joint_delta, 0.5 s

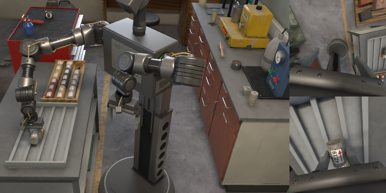R joints 84 28 -120 82 -56 -1 -81, 550 -275 893, 1 0 -100, 71 -70 1, 47. L joints 133 39 -111 135 -71 29 -155, 386 246 1242, 0 0 -100, 34 -94 0, 110. Torso joints 877. Base. Camera 1066 949 2128, -60 -52 -61, -69 73 5

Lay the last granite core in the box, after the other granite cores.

R546658543729425436761482 L502501500500499502499500 T499
